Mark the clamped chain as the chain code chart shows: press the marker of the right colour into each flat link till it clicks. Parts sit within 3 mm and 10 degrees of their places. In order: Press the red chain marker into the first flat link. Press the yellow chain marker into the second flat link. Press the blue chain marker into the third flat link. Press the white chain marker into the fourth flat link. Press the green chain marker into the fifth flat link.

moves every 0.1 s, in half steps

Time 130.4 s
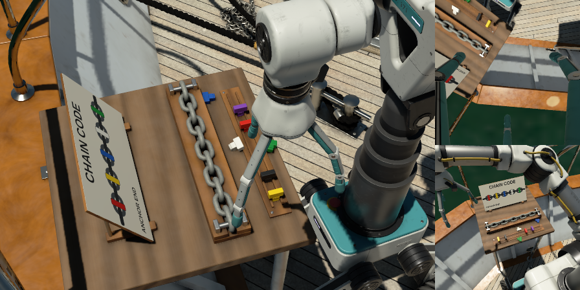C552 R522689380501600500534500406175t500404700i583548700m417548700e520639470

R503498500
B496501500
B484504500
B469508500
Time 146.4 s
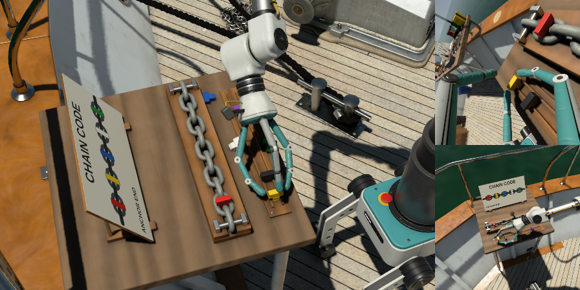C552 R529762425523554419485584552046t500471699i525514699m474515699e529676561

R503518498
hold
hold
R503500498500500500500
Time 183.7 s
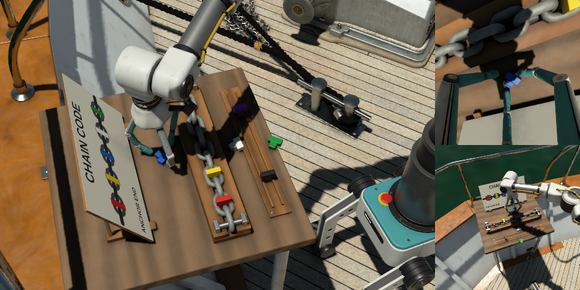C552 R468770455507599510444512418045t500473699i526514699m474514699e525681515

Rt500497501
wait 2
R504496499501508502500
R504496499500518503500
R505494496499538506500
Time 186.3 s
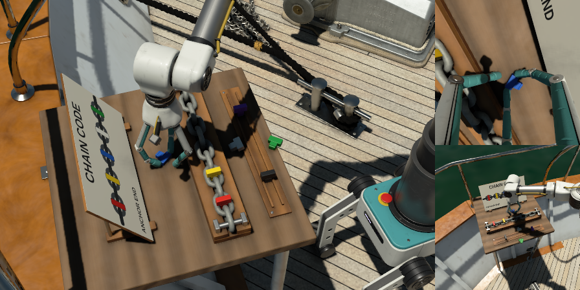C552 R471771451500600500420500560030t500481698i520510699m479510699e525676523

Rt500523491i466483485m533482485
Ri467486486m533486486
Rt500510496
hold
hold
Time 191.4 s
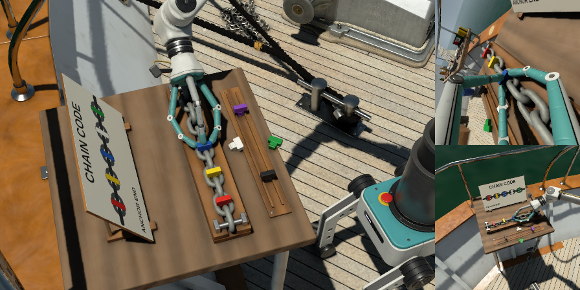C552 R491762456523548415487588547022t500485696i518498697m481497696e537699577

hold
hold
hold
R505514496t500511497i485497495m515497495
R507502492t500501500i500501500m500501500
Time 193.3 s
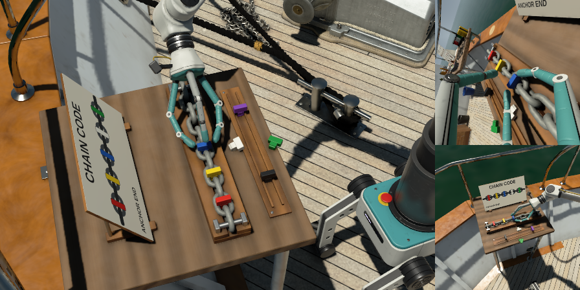C552 R491757454523550417488587548044t500472700i525514699m475514699e536695577

R510476500505492513500t500499500m499501500
R517460502513480526500
R525450503519470541500
R531458504525458551500
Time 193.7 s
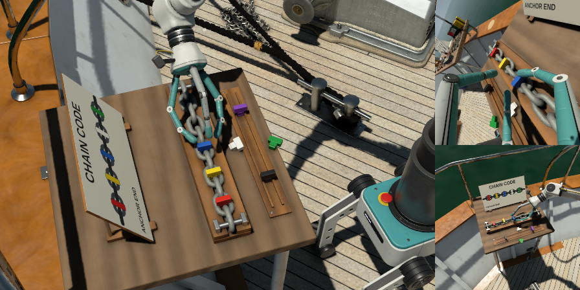C552 R493752454524557421474582551045t500471700i525514699m474514699e536691578

R537476504529448556500
R537496504530440555500e483454465
R537506504532436554500e481462459
R538512503531432549500e478462449
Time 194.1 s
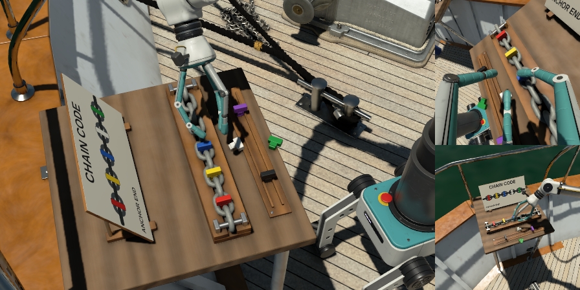C552 R499752456525575439437561549045t500471700i525514699m474514699e534683574

R539516505533428545500e478470446
R539516505532426541500e475472436
R538518503533424535500
R538518503531422529500
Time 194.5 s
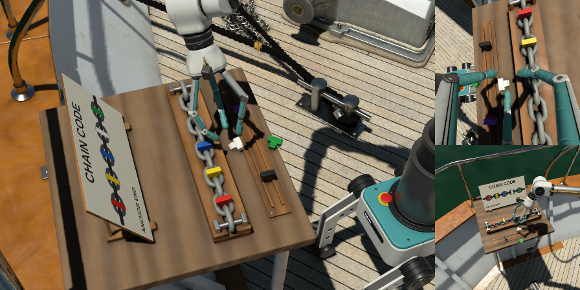C552 R505756459525590463411536526045t500471700i525514699m474514699e530678565

R540518502531420524500
R538518500532418518500
R538518500531420514500e481486414
R533518500527430509500
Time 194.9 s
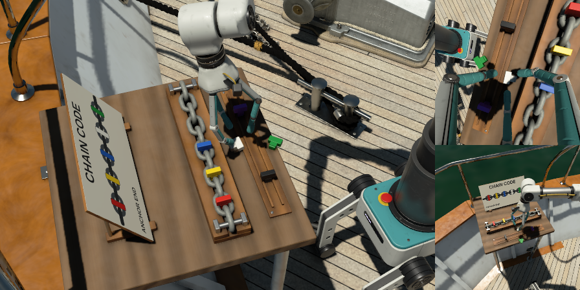C552 R510759461525596490403524490045t500471700i525514699m474514699e527676552

R527516502522444503500
R517516502516464500500
R511518501508480501500
hold
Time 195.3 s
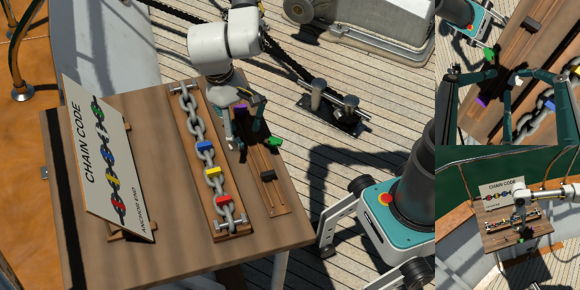C552 R513762462524597506408525468045t500471700i525514699m474514699e525676544

hold
R504502499500498500500
hold
hold
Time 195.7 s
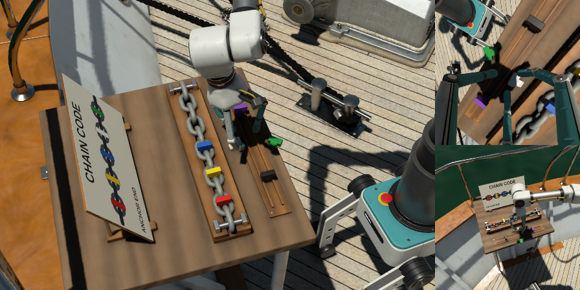C552 R514764462524597507409524467045t500471700i525514699m474514699e525676543

hold
R499504498504500492500
R496512498505502483500
R496522498
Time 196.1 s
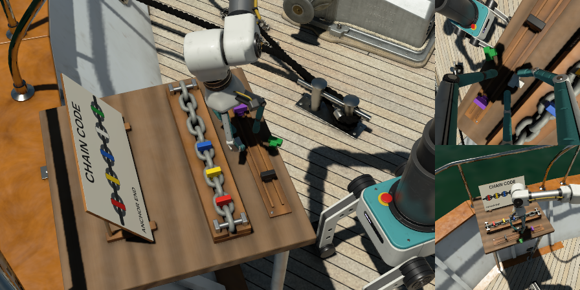C552 R513765462528596508410529467045t500471700i525514699m474514699e525677541

R497526500503500490500
R500522500
R503516500
hold
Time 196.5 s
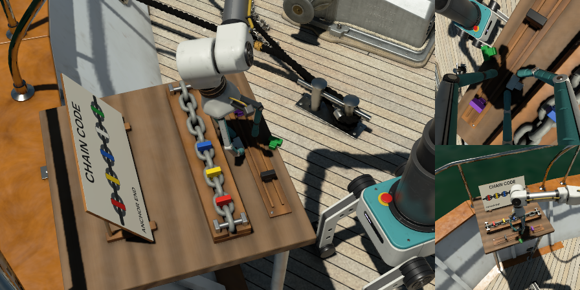C552 R513768463531595509411532467045t500471700i525514699m474514699e524680540

hold
hold
Rt500503499i498499500m502499500
R502500499t500509499i493496500m507496500
Rt500512500i490495500m510495500
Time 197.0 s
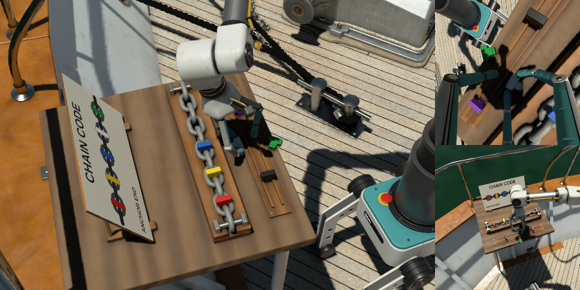C552 R513769463531595509411532467039t500475699i522513699m477513699e524681540

Rt500501500i498499500m503499500
Rt500505498i488494496m512494496
Rt500514494i476487490m524487490
Rt500523491i467483485m533482485
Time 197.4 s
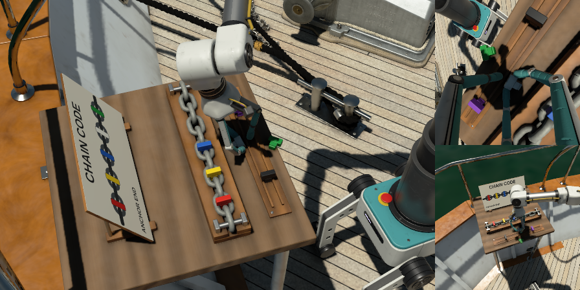C552 R513769463531595509411532467024t500486696i520506698m480507698e524681540

Rt500516493
Rt500509496
Rt500508497i468488487m533489487
Rm533490487
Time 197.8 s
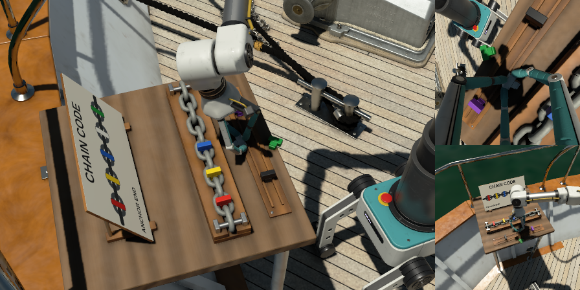C552 R513769463531595509411532467018t500493693i519505697m480504698e524681540

hold
hold
R498488501498508501500i468489487
R495474504496518501500
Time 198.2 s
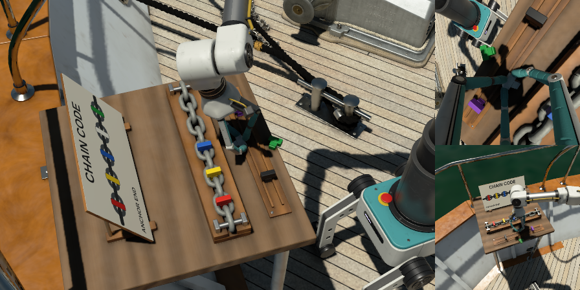C552 R513769463531595508411532468018t500493693i519504697m480504698e524681540

R485448510488536501500e508478552
R475424514483554501500e514470576
R466406519478570497500t500507498e522468600
R460400521474578493500e527476606
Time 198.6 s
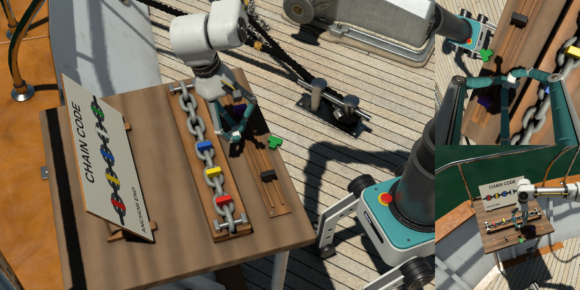C552 R509760463531595494405530488018t500493694i519504697m480504698e526676550

R459414522470582485500i467490487m533491487e531490608
R456436522470584481500t500508497
R458468521469584473500
R458494521470582468500
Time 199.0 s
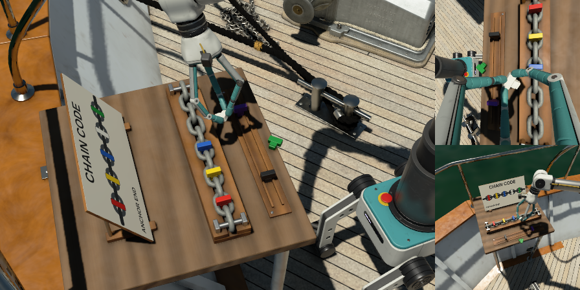C552 R502748465530589465412539525018t500492694i519504697m480504698e531676567

R458512521470578462500
R456520522469576458500m534491487
R456524522469572451500e529548556
R456526519468568446500e526548546
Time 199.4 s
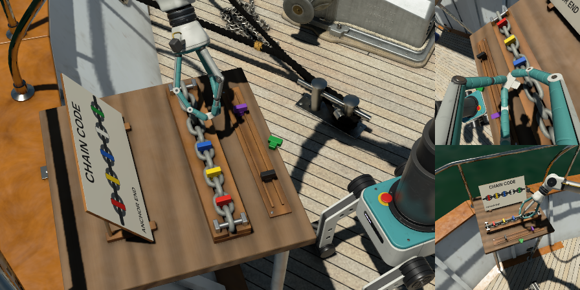C552 R495750467528574439439562549018t500492694i519504697m480504698e536683578

R458526518470562445500
R464524516472554448500
R471518512477540457500
R481512508483528468500i467491486m534492486
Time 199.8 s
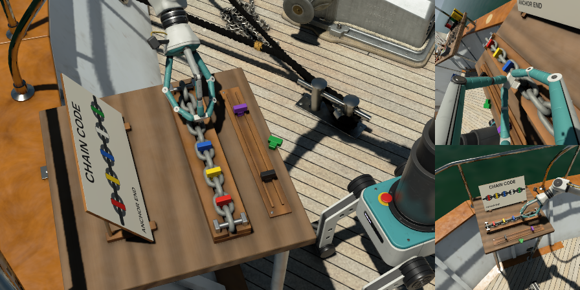C552 R489753468525556421476583551018t500492694i519504697m480504698e539690583

R490506503
R496502501495508491500
hold
Ri466491486
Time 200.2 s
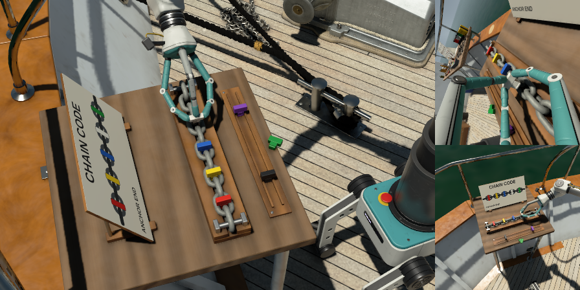C552 R487753469524550417486587548018t500493694i519504697m481504698e540692583

hold
hold
R505504496500502497500
R505512496501502494500
R504518499i466492486
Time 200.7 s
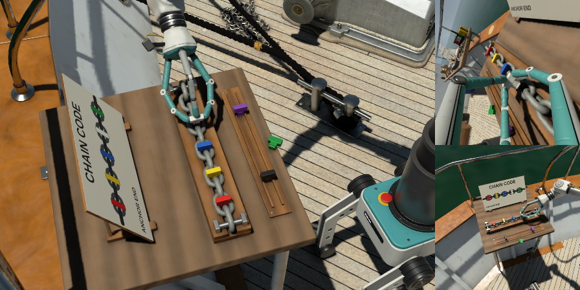C552 R487754468524550417488587548018t500493694i519504697m480504698e540692583

R504522502502502496500
R502520503m535492486
R502518506t500507498
R500512510
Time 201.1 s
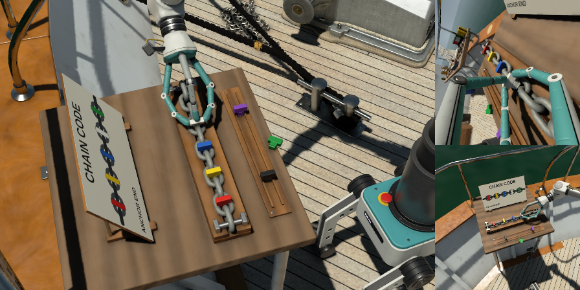C552 R487758469524550417490587549018t500493694i519505697m480504698e540694583

R498508514
R498504517i465492486
R498506517
R497512515
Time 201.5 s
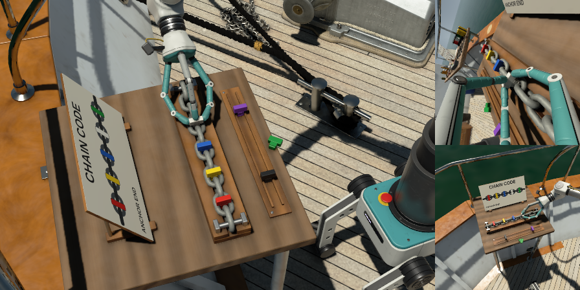C552 R486759471524550416490587549018t500493694i519504697m481504698e540695583

R498522514t500506498
R500528513t500504499i466493487m536492486
R502532509i465493486
R500538510m535494486
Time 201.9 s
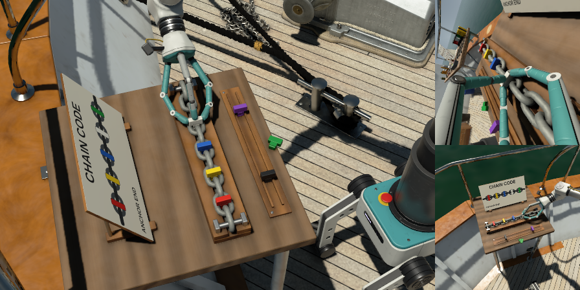C552 R486761473523549416489587548020t500490695i519501697m480500697e540696583

R500542510t500508497e495512491
Rt500513495i469493488m532494488
hold
R501532507
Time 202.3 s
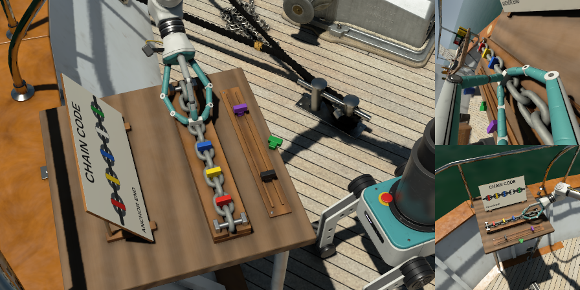C552 R486762473524548416489588547024t500484695i519495696m480495697e540697582

hold
hold
R503516500t500514496i477498492m524498492
R505504496t500505499i492500498m508500498
R505492491t500499500i500501500m500501500
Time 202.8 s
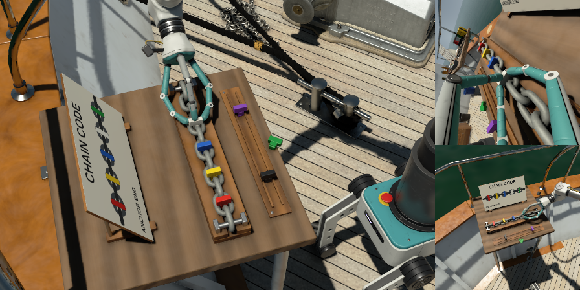C552 R486762473524549416490587547025t500484695i519495696m479495697e540696582

R509482488i501501500m499501500
R507476487t500499500i501502500m499502500
R509470488t500498500i501502500m499502500
R507470492t500497501i503502500m497502500
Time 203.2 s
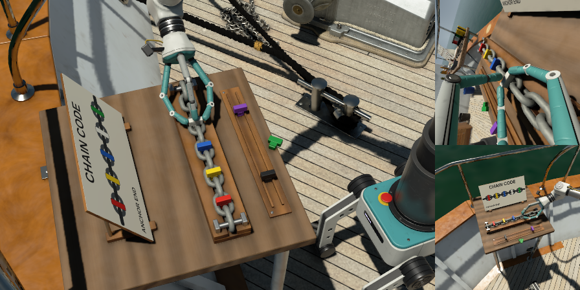C552 R486760472524550417490587549029t500482695i521497697m477497697e540695583

R505472496t500499500i502501500
R503480498t500498501i504507501m497507501
Rt500495503i502511502m499511502
Rt500494503i501512502m500512502
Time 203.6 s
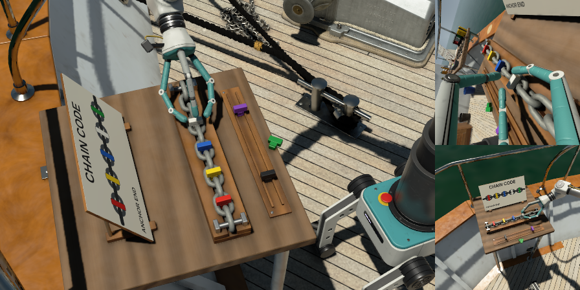C552 R486757471524550417490587549036t500478697i525504698m474504698e540694583

Rt500495502i500509501m501508501
Rt500497501i500505501m501505500
Rt500498501i500503501m500503500
R503496500
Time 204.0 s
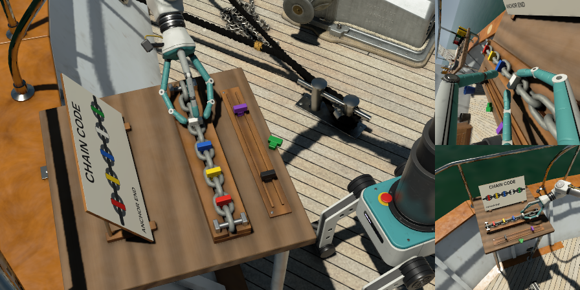C552 R486757471524550417490587549043t500472699i525514699m476514699e540693583

R504486499501500502500t500499500
R507476499502498506500t500499500i501501500m499501500
R515472496504490518500
R525476496505482529500t500499500
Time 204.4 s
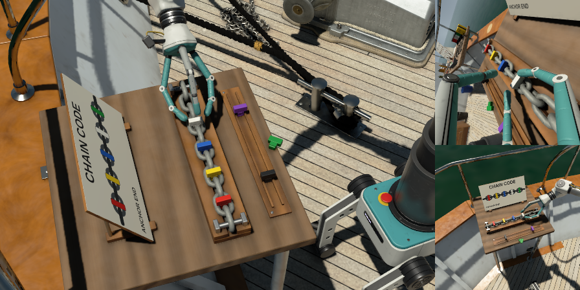C552 R487754471523552418485585550045t500471699i525515700m475514699e541692584

R537486492509472547500e510478515
R548496490511462560500e510476515
R557502488513452569500e508476514
R560506489514446570500
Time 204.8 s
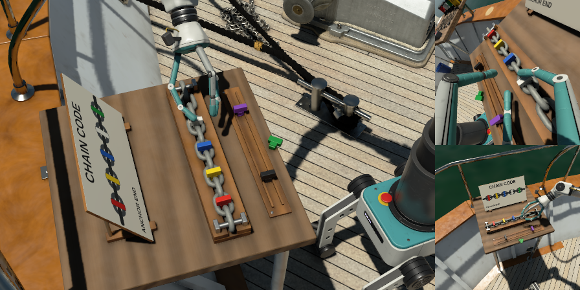C552 R494754470521564426449572548046t500471699i526515700m475515699e542688587

R560508489516442569500
R560508489517440568500
R560506489518438565500
R561508487520436561500
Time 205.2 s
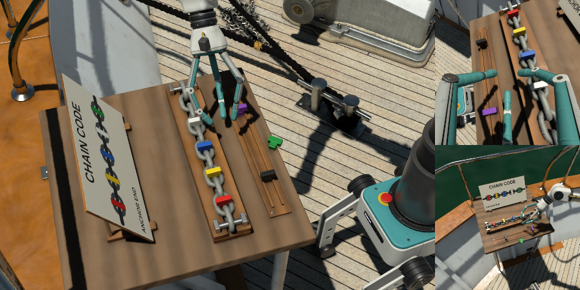C552 R503757470517577439415543530046t500471699i526515700m475515699e543686588

R561508487520432558500e488482481
R560510486523430556500
R560508486524426553500
R561510487524426550500
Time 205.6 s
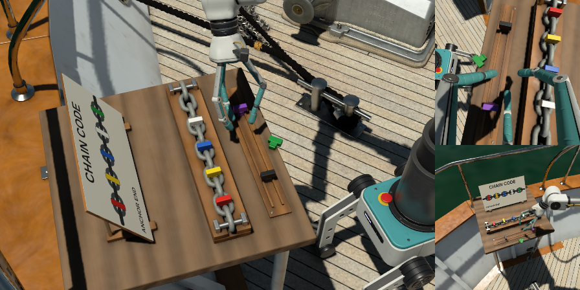C552 R512760469513589455401513498046t500471699i526515700m475515699e540683585

R561510487525424544500
R561510487526422540500e473480453
R560510486527420537500e471480447
R562510485529418533500e468478436
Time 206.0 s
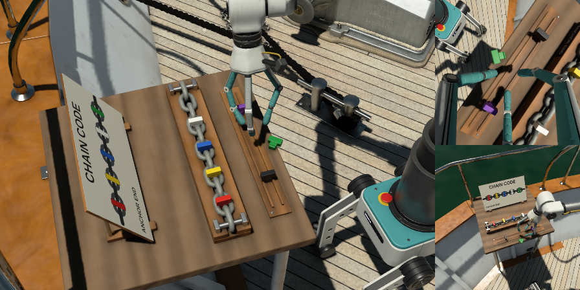C552 R520762468507596472410494457046t500471699i526515700m475515699e536680577

R560512486529418528500e468478433
R560512486530418525500e468478421
R557512488530422519500
R553510489528428516500
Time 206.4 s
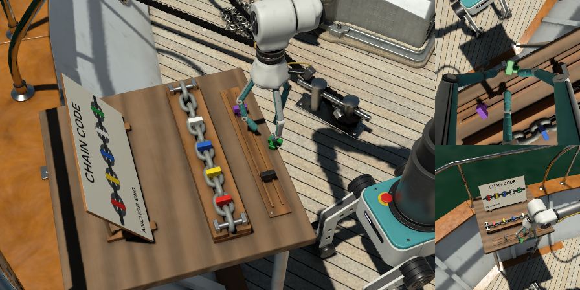C552 R529764467502600490438494422046t500471699i526515700m475515699e531676566

R544508491524442511500
R531506494516458508500
R519502495511476504500
hold
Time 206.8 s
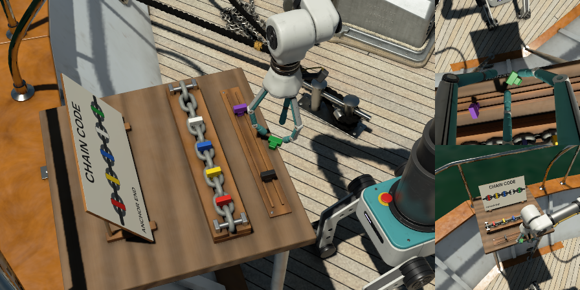C552 R533766467499600500457499410046t500471699i526515700m475515699e528675557

hold
hold
hold
R502504499498504501500
R503512500497508500500
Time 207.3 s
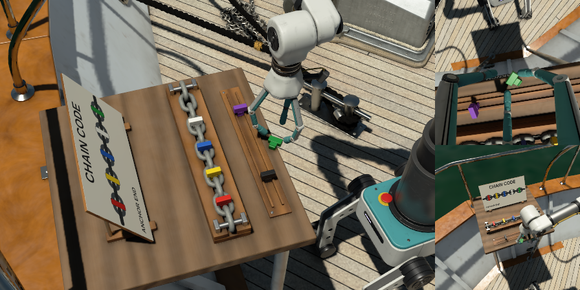C552 R534766467499600500457500410046t500471699i526515700m475515699e528675556

R503520500
R503524500
R502522499500502500500
R502518499
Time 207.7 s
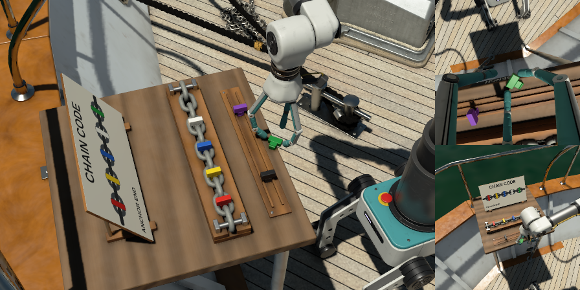C552 R534770467499600499455499411046t500471699i526515700m475515699e528677556

hold
hold
hold
Rt500502500i497499500m502499500
R502500499t500508500i492496500m507496500
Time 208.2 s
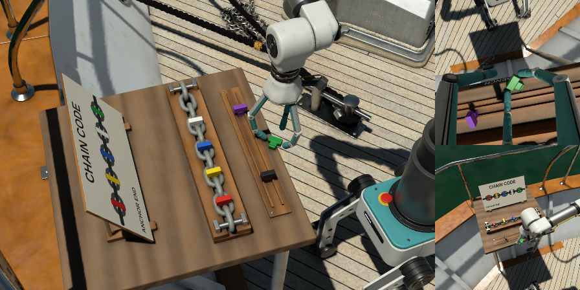C552 R534771467499600499455499411045t500471699i525515700m475514699e528678556

Rt500512500i489494500m510495500
Rt500502500i499499500m501500500
Rt500503498i492496496m507496497
Rt500511495i480489492m519490493
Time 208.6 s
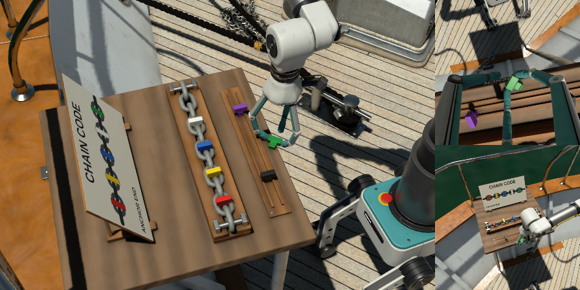C552 R534771467499600499455499411033t500479699i520511699m479511699e528678556

Rt500522491i469483486m531483487
Rt500518493i468485487m532485487
Rt500509496i468489487m532489487
Rt500508497
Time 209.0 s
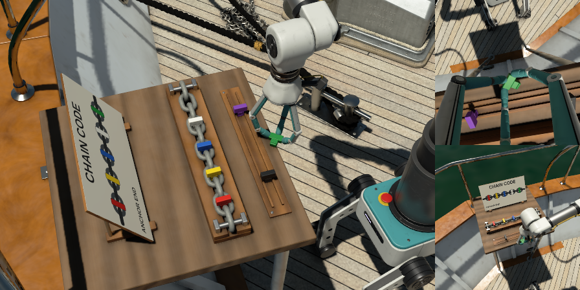C552 R533771467499600499455499411018t500492693i519503697m480504698e528678556

hold
Ri468490487
hold
Rm532490487
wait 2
R498494501497508500500
R491490505493516498500m533490487
R476482511486534495500i467491487e516500553
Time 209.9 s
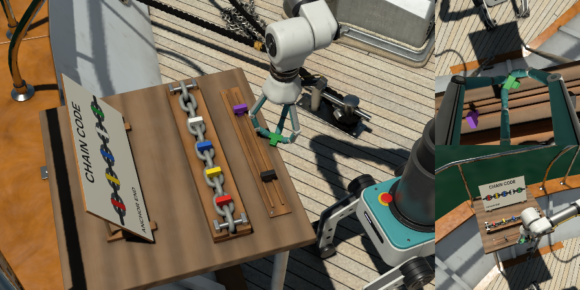C552 R533771467500600498452498412018t500492693i519503697m480504697e528678558

R464474518480550490500e525504574
R450466524473566485500t500507498e535504590
R444462529471574479500
R439458530469580476500m533491487
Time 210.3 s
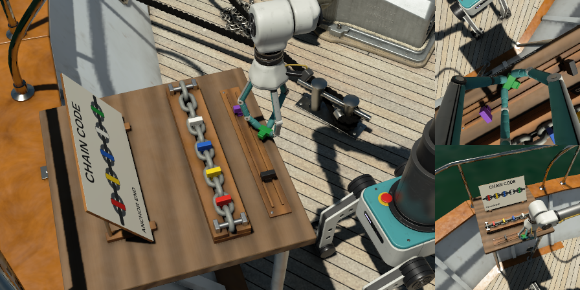C552 R526766470504599485427493432018t500492694i519503697m480504697e533678570

R438458531471580472500
R437458529471580469500
R437460529473580465500
R437460529474578460500e540508560
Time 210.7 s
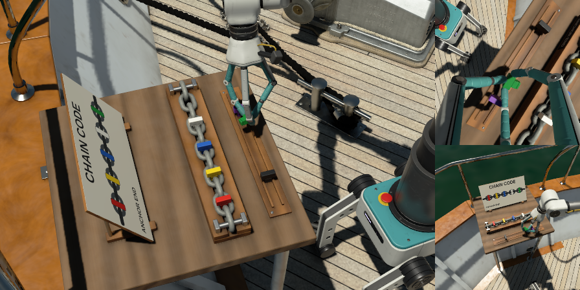C552 R517760473509594467405499470018t500492694i519503697m480504697e540681583

R438460531474576457500i467492487e539508556
R437460529476574453500e533504545
R437460529476572450500
R437460529478570446500m534491487
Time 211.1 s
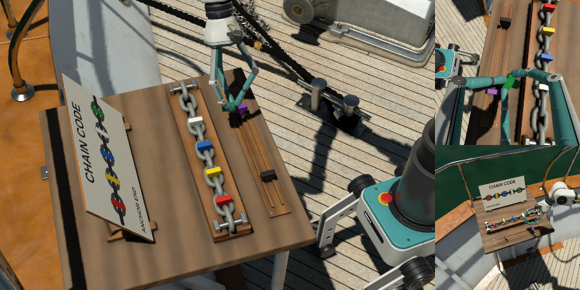C552 R507754477514585450403522509018t500492694i519504697m480504698e545681591

R438460528478568443500
R438462528480566439500i466492487
R438462528482562438500
R438466528482560435500m534492487
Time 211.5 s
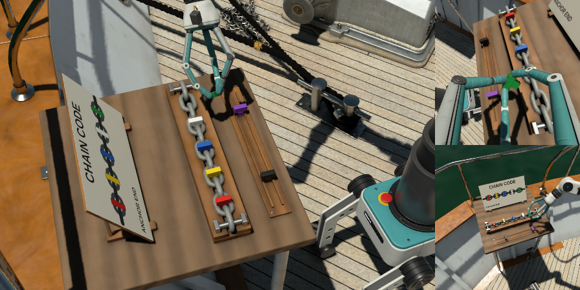C552 R497747481519573435424553537018t500493694i519504697m480505698e547683593

R438472528483556432500
R440492527483554430500
R443512524484548431500i466492486e483520478
R454538519487538441500
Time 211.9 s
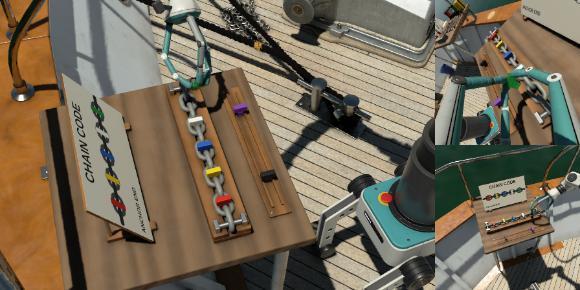C552 R487744485522559422462579548018t500493694i519504697m480505698e546686592

R466554514490528455500
R479554509495518471500
R491542505
R498524501
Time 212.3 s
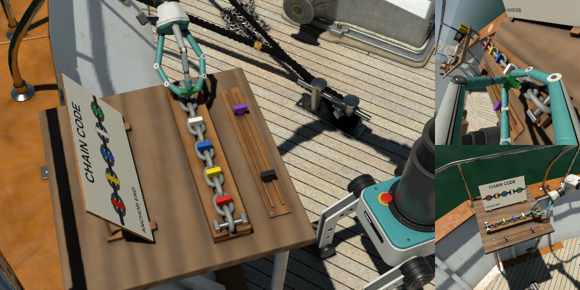C552 R482752486524550417485587548018t500493694i519504697m480505698e543690588

hold
Ri465493486
Rm535492486
hold
